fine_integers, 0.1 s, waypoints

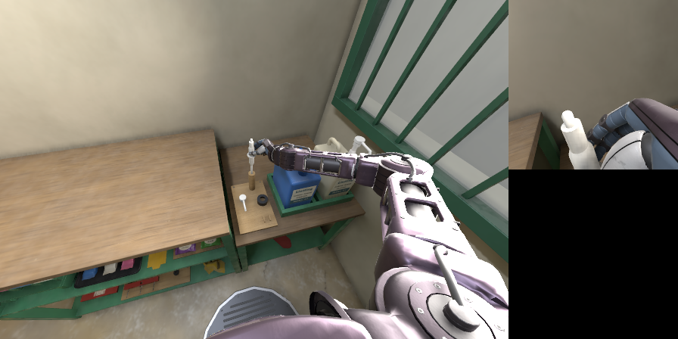R 619 -140 272, 42 71 -57, 86 -51 -1, 17, tips 13 25 104, 20 54 105, 5 54 105, -8 33 53, -18 33 48. Base. Head -14 49. Camera 127 -22 734, 64 -16 -75, -25 -97 0
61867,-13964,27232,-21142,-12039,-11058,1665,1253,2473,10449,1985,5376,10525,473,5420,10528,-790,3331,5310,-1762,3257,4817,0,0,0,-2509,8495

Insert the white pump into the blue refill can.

61877,-14009,29811,-21139,-12077,-11019,215,1466,4665,9626,1776,4182,10126,439,4227,10034,-788,3331,5031,-1724,3275,4544,46,-35,8,-2487,8426
